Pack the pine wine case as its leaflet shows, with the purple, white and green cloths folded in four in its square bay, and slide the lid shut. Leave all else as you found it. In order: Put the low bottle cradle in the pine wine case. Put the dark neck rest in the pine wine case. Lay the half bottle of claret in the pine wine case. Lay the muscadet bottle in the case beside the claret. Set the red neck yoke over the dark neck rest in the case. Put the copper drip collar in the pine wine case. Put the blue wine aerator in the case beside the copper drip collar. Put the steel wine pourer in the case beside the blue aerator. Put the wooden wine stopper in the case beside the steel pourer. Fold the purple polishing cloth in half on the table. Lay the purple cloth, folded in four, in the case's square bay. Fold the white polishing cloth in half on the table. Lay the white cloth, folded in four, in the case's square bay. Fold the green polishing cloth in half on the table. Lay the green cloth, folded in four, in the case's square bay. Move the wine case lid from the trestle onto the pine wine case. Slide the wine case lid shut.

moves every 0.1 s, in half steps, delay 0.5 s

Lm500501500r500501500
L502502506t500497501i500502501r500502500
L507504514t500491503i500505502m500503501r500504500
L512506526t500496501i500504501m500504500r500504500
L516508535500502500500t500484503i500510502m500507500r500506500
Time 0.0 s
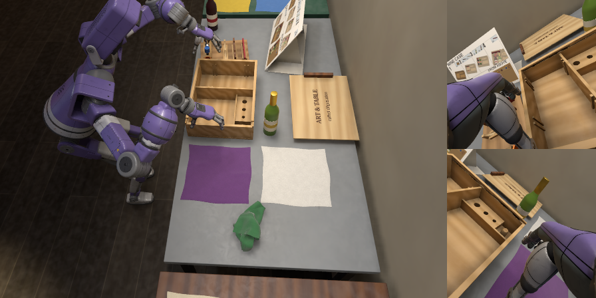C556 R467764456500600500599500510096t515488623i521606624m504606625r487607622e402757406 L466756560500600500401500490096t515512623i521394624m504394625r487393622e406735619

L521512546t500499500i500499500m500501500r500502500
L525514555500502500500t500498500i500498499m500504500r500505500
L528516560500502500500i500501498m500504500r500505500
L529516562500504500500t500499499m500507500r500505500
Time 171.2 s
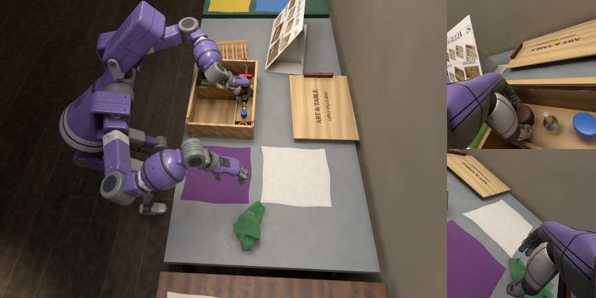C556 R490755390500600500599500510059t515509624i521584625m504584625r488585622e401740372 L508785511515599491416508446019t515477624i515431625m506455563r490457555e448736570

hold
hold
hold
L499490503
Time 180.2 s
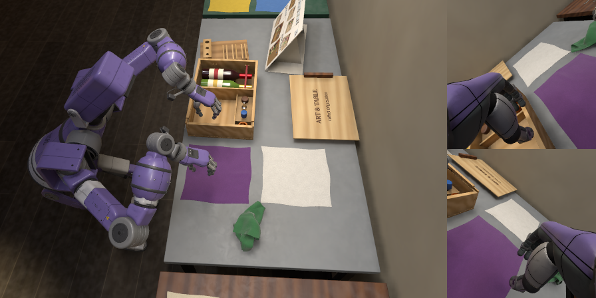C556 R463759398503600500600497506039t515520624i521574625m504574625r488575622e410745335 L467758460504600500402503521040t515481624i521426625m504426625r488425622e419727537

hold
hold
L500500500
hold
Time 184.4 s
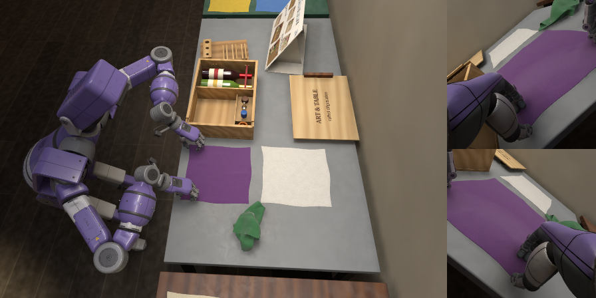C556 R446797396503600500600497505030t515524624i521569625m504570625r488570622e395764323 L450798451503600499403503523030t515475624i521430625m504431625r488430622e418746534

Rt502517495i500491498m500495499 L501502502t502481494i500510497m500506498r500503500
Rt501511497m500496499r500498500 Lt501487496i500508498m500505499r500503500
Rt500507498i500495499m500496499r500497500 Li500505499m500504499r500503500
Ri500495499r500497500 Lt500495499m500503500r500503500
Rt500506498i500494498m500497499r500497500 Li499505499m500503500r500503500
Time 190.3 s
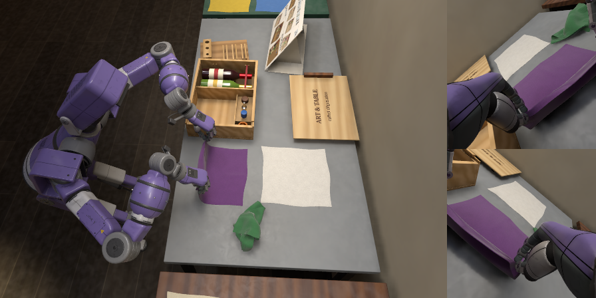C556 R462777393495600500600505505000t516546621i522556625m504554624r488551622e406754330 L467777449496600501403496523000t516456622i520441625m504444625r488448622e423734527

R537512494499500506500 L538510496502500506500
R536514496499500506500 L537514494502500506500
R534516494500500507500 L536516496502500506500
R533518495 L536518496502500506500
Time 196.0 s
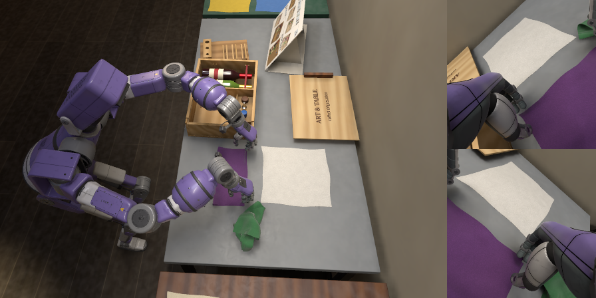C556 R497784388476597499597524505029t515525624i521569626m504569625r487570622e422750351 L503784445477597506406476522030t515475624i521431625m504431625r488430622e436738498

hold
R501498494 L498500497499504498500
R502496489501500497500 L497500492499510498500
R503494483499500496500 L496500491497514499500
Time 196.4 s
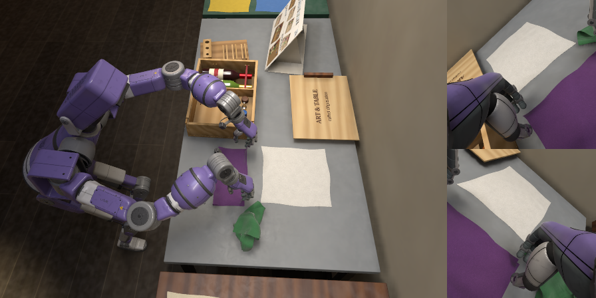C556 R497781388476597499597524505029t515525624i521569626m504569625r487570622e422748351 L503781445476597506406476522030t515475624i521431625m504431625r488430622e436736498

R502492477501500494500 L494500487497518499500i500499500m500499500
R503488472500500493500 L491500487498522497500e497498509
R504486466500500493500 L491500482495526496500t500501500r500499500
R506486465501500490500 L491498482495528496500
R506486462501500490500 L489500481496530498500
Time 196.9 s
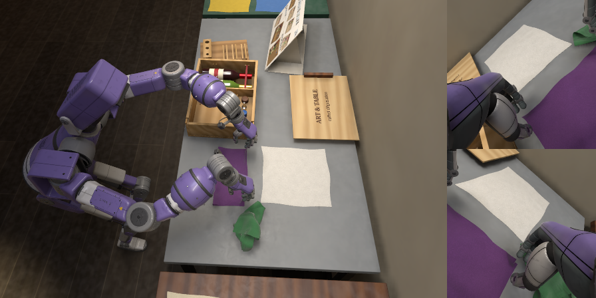C556 R497780386478597499597522505029t515525624i521569626m504569625r487570622e421748350 L503781443477597506407477529030t515475624i521431625m504431625r488430622e436737499

R504486463502500492500 L489500481496530498500
R506486465502500492500 L489500481496528498500i500499500
R503488469500500493500 L489500481495528496500t501501500
R502490474500500493500 L489500481495530496500m500499500r500499500
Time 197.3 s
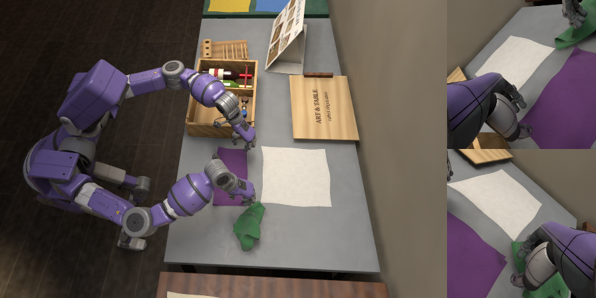C556 R499778379484599499599516505029t515525624i521569626m504569625r487570622e419748345 L501781440482598507414480546031t514476624i521430625m504430625r488429622e436738500

R504492481 L491500482495530496500
R503496486499500496500 L491500479496528498500t500501500
L491500479498528497500
L489500481497528495500i500499500
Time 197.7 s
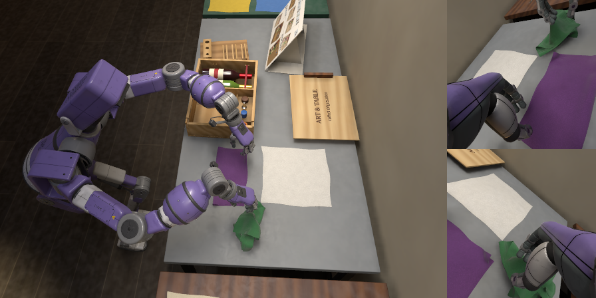C556 R500775372490599500599510505029t515525624i521569626m504569625r487570622e416748341 L499781435485599508425484565032t515476624i521429625m504430625r488429622e436740500

L489500481495530496500
L489500481496530498500m500499500e502502489
L489500481496528498500e502500489
L491498482495528496500t500501500r500499500
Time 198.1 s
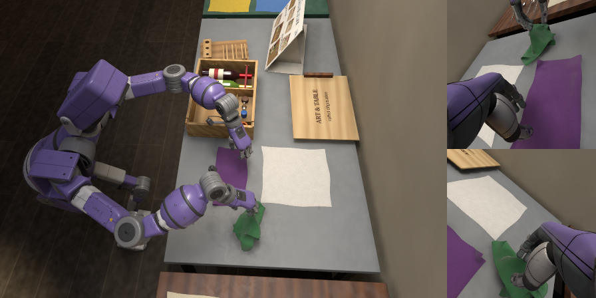C556 R500773369493600500600507505029t515525624i521569626m504569625r487570622e415748339 L497781431491599508443488581034t515478624i521429625m504429625r488428622e437742498

L491500482496528498500
R500500500 L491502482496528498500
L489504481496530498500
L491512482496528498500
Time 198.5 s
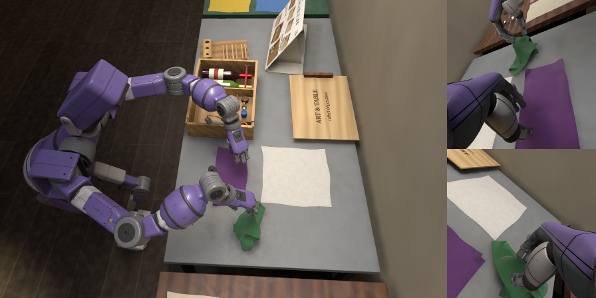C556 R500774369493600500600507505029t515525624i521569626m504569625r487570622e415748339 L495781427494600507460492591035t515478624i521428625m504428625r488428622e437743496

L489526481496528498500
L491540482496528498500
L490546485494524499500
L491544487496520501500
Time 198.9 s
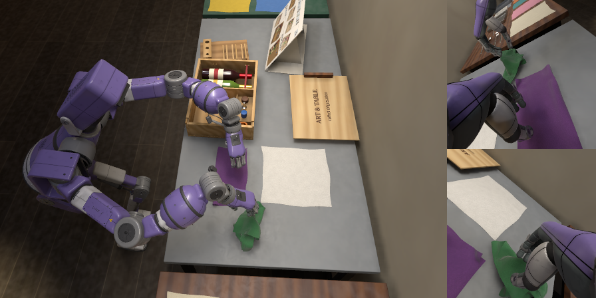C556 R500773369493600500600507505029t515525624i521569626m504569625r487570622e415748339 L493781423498600504481495598035t515478624i521428625m504428625r488427622e438745493

L493534490498516501500
L496524493500512500500
L499512496
hold
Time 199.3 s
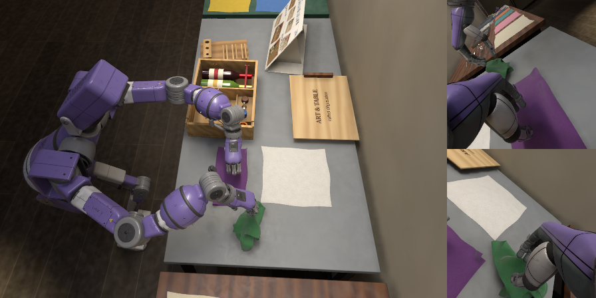C556 R500773369493600500600507505029t515525624i521569626m504569625r487570622e415748339 L491789419500600501501499600035t515478624i521428625m504428625r488427622e438750488

L500500500
hold
hold
L501502502
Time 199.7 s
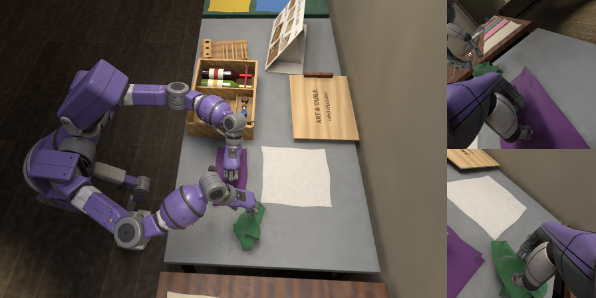C556 R500773369493600500600507505029t515525624i521569626m504569625r487570622e415748339 L490795417500600500511500599035t515478624i521428625m504428625r488427622e438753485

L501506502497500499500
L501510502
L498512501498500501500
L498512501498500501500
L500508500
hold
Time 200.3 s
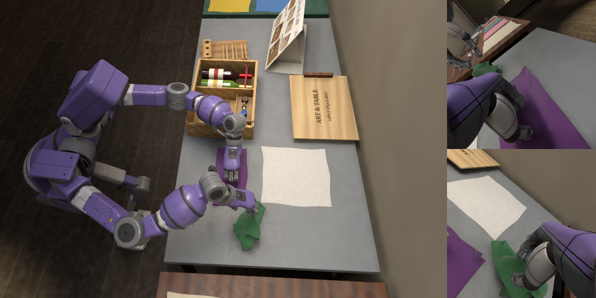C556 R500773369493600500600507505029t515525624i521569626m504569625r487570622e415748339 L490795417500600500510500599035t515478624i521428625m504428625r488427622e438753485

L500504500
hold
hold
Lt500496500i500502500m500501500r500505500
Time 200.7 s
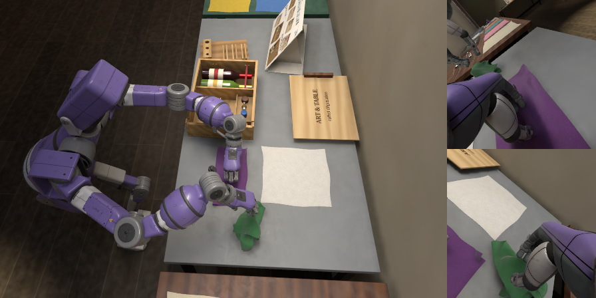C556 R500773369493600500600507505029t515525624i521569626m504569625r487570622e415748339 L490797417500600498510502599035t515478624i521428625m504428625r488427622e438755486

Lt501488498i500506499m501503499r500506500
Lt501480495i499511497m501506498
Lt501481495i499511498m500506499r500504500
Lt501486496i499509498m500506499r500503500
L500500500t501495499i500504500r500504500
Lt500497500i500503500m500504500r500504500
Lt500501501i500501500r500504500
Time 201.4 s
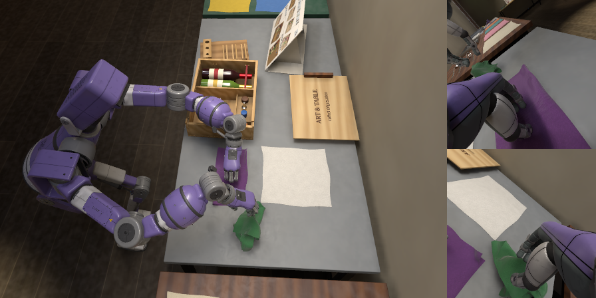C556 R500773369493600500600507505029t515525624i521569626m504569625r487570622e415748339 L490797417500600499510501599022t516469623i521434624m504431624r488433622e438755486

Lt500499500i500503499m500503500r500503500
Lt500501501i500502500m500502500r500503500
Lt500496499i500505499m500503500r500503500
Lt500495499
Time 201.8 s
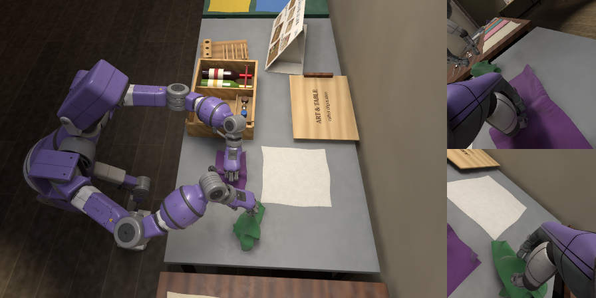C556 R500773369493600500600507505029t515525624i521569626m504569625r487570622e415748339 L490798417500600498510502599003t516457620i520441623m504438624r488438622e437755486

Lt501492497i500507498m500503499r500502500
Lt501491497i500508498m500503499r500502500
Lm500504499
Lt500490496r500502500
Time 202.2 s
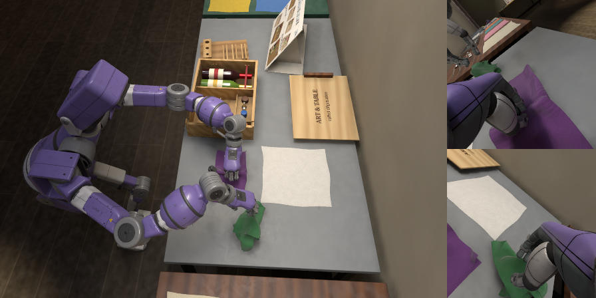C556 R500773369493600500600507505029t515525624i521569626m504569625r487570622e415748339 L490798417500600498510502599002t516457621i520442624m504440624r488441622e437755486

Li500509497
Lt500489496m500503499r500502500
hold
Li499510497m500504499
Lt500488496
Lt500488495r500501500
Li499511496m501504499
Lt501487495r500502500
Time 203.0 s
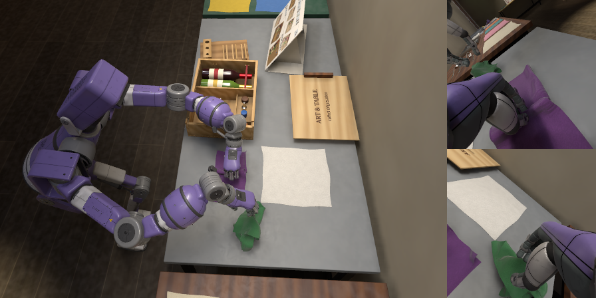C556 R500773369493600500600507505029t515525624i521569626m504569625r487570622e415748339 L490797417500600498510502599000t517457621i521442625m504443624r488445622e438755486

hold
Li500512496m500504498
Lm500505498
hold
Lt500486494
Lr500501500
L500502500
L500496500
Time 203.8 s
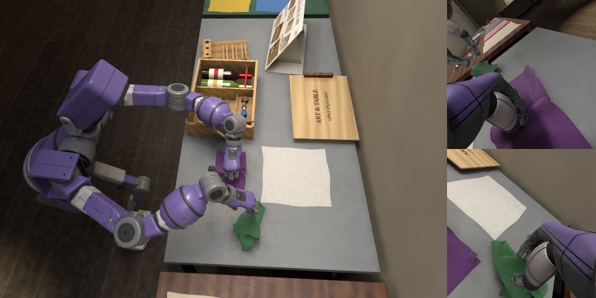C556 R500773369493600500600507505029t515525624i521569626m504569625r487570622e415748339 L490797417500600498510502599000t517457622i522442625m504445624r488448622e438755486

L500486500i499512495e503488501
L500476500e502480503
L500468500502500499500
L500464500
L502460499m500503499
L502466499
L500474500
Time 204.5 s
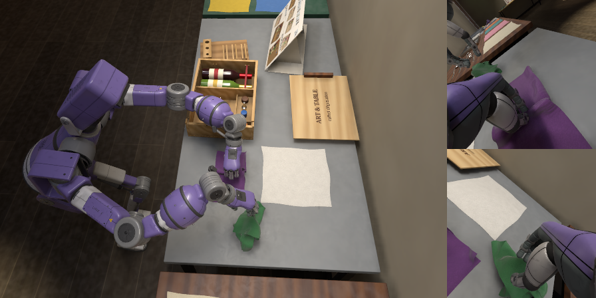C556 R500773369493600500600507505029t515525624i521569626m504569625r487570622e415748339 L490795417500600498510502599000t517457622i522443625m504445624r488448622e438752486

L500480500i498513496
L500488500
L500496500503500501500m500503499
Lt501485494i499513495r500501500
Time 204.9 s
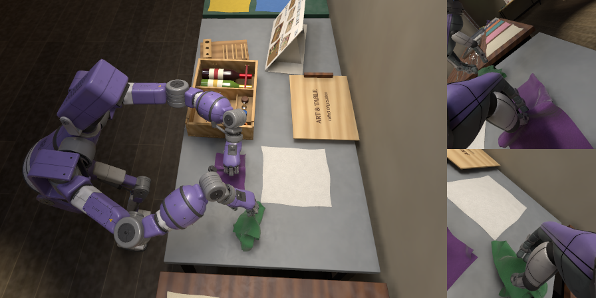C556 R500773369493600500600507505029t515525624i521569626m504569625r487570622e415748339 L490786417500600499510501599000t517456622i522443625m504447624r488448622e438748486

L500500500500500500500
hold
Lm500503499
Li500514495r500501500
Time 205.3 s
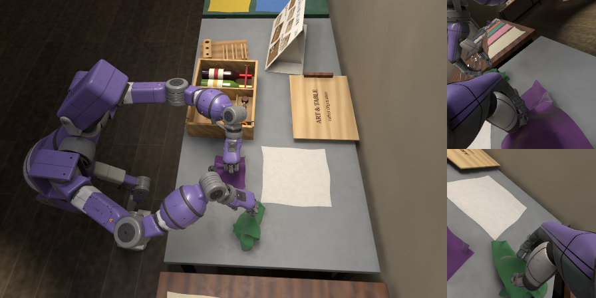C556 R500773369493600500600507505029t515525624i521569626m504569625r487570622e415748339 L490784417500600499510501599000t516457622i521443626m504447624r488448622e438747485

L500496500t501484493
L500490500m501504498
L500480500
L500474500
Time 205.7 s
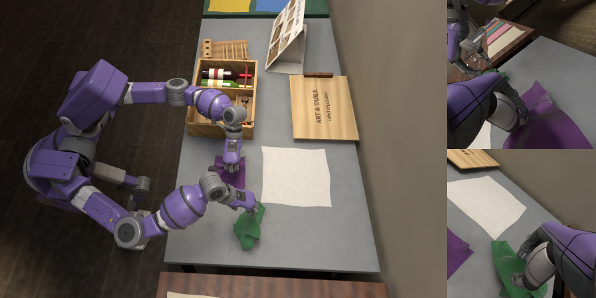C556 R500773369493600500600507505029t515525624i521569626m504569625r487570622e415748339 L490784417500600500510500599000t516456623i520443626m504447624r488449622e438747485

L500466500
L500458500
L500454500
L500454500
L500450500
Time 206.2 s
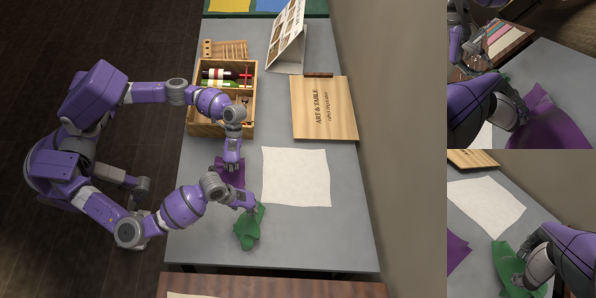C556 R500773369493600500600507505029t515525624i521569626m504569625r487570622e415748339 L490780417500600500510500599000t517456623i522443626m504448624r488450622e438745485

L500452500
L500456500e498468489
L499462498e498470489
L500470500
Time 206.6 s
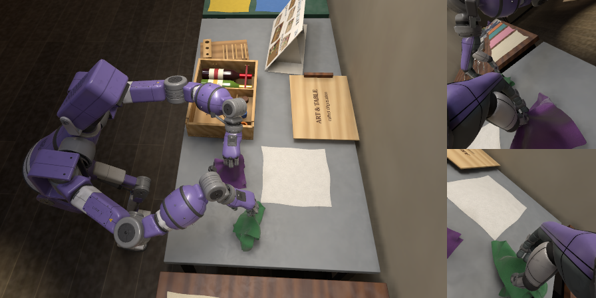C556 R500773369493600500600507505029t515525624i521569626m504569625r487570622e415748339 L490771418500600500510500599000t517456623i522443626m504448624r488450622e439740483

L500480500
L500488500
L500494500
hold
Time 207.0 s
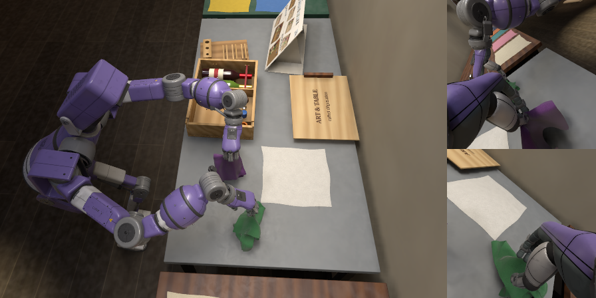C556 R500773369493600500600507505029t515525624i521569626m504569625r487570622e415748339 L490761418500600500510500599000t517456623i522443626m504448624r488450622e438733481

hold
hold
hold
hold
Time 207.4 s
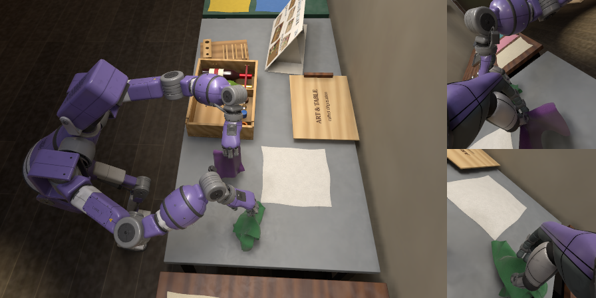C556 R500774369493600500600507505029t515525624i521569626m504569625r487570622e415748339 L490757417500600500510500599000t517456623i522443626m504448624r488450622e438731479

hold
hold
hold
hold
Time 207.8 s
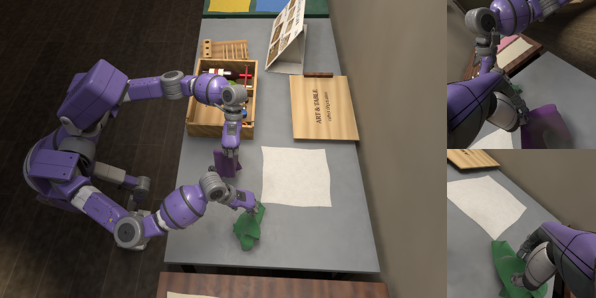C556 R500773369493600500600507505029t515525624i521569626m504569625r487570622e415748339 L490757417500600500510500599000t517456623i522443626m504448624r488450622e438731479

hold
hold
hold
hold
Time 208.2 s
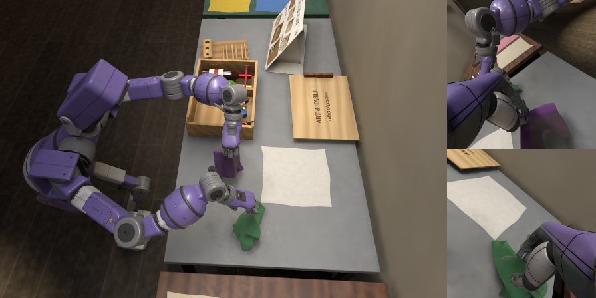C556 R500773369493600500600507505029t515525624i521569626m504569625r487570622e415748339 L490757417500600500510500599000t517456623i522443626m504448624r488450622e438731479

hold
hold
hold
hold
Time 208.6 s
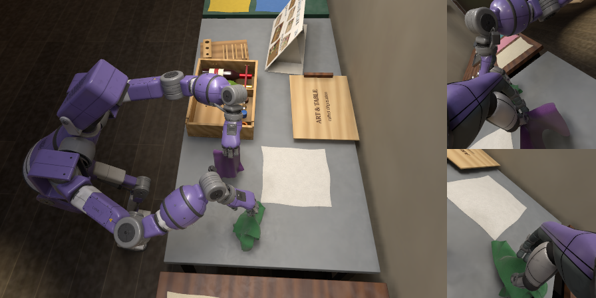C556 R500773369493600500600507505029t515525624i521569626m504569625r487570622e415748339 L490757417500600500510500599000t517456623i522443626m504448624r488450622e438731479

hold
hold
hold
hold
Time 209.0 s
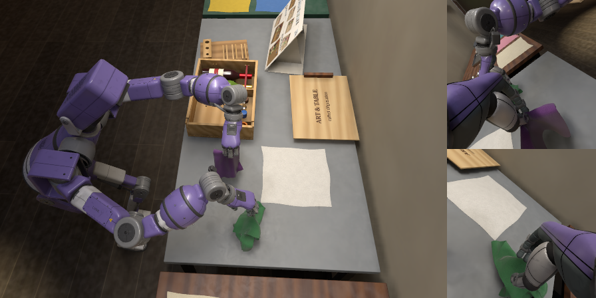C556 R500773369493600500600507505029t515525624i521569626m504569625r487570622e415748339 L490757417500600500510500599000t517456623i522443626m504448624r488450622e438731479

hold
hold
hold
hold
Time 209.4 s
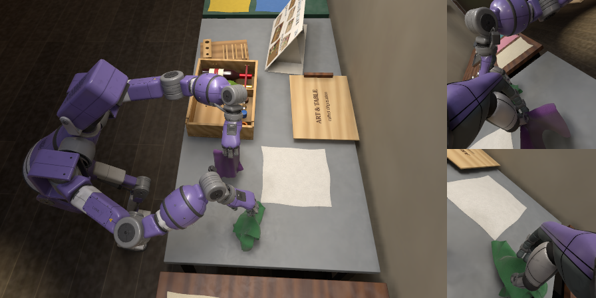C556 R500773369493600500600507505029t515525624i521569626m504569625r487570622e415748339 L490757417500600500510500599000t517456623i522443626m504448624r488450622e438731479

L498490504
L497478509
L496466515
L493458519
L491446526
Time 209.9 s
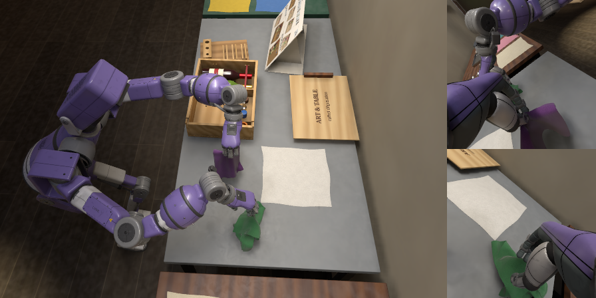C556 R500773369493600500600507505029t515525624i521569626m504569625r487570622e415748339 L490757417500600500510500599000t517456623i522443626m504448624r488450622e438731479

L489440534
L487442545
L485452553
L484466563e489488555
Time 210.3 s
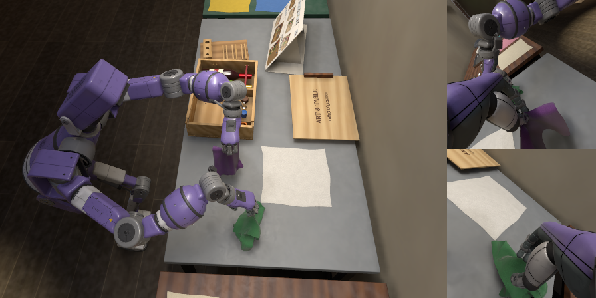C556 R500773369493600500600507505029t515525624i521569626m504569625r487570622e415748339 L489751420500600500510500599000t517456623i522443626m504448624r488450622e437728481

L486482569
L487490574
L485496575
L486498572
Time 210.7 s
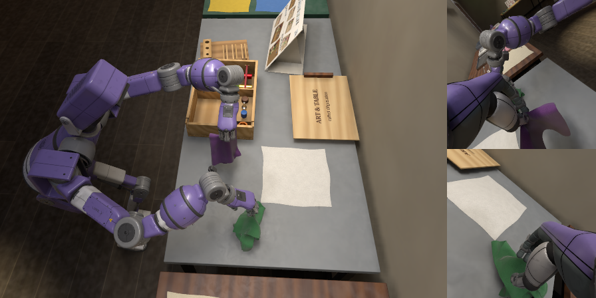C556 R500773369493600500600507505029t515525624i521569626m504569625r487570622e415748339 L486740428500600500510500599000t517456623i522443626m504448624r488450622e436723487

L487500574
L485500575e480504557
L485498575
L487498574
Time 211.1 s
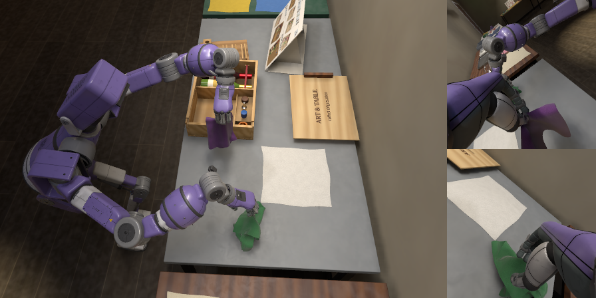C556 R500773369493600500600507505029t515525624i521569626m504569625r487570622e415748339 L483736443500600500510500599000t517456623i522443626m504448624r488450622e434724500

L487500571
L486498572
L485498575
L488502573
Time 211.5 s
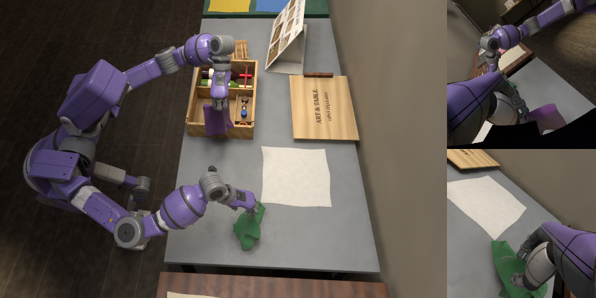C556 R500773369493600500600507505029t515525624i521569626m504569625r487570622e415748339 L480735460500600500510500599000t517456623i522443626m504448624r488450622e430725513

L488508573
L489514574
L492520570e478506532
L495530568e479508530
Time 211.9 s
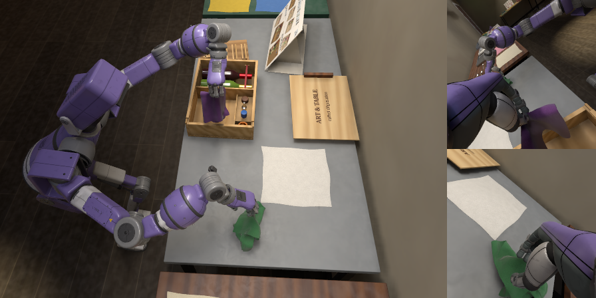C556 R500774369493600500600507505029t515525624i521569626m504569625r487570622e415748339 L477735476500600500510500599000t517456623i522443626m504448624r488450622e425727521

L498536562
L499548556
L499556546
L500554529
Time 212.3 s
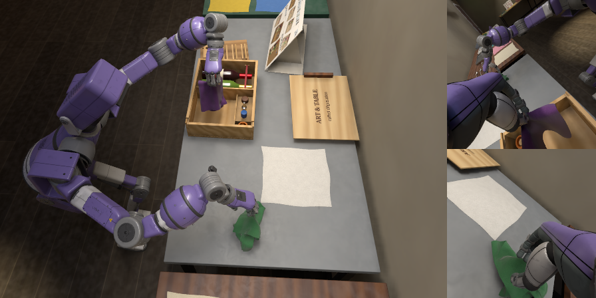C556 R500774369493600500600507505029t515525624i521569626m504569625r487570622e415748339 L474738494500600500510500599000t517456623i522443626m504448624r488450622e420729529

L500548514
L502540506
L501526504
L500514500
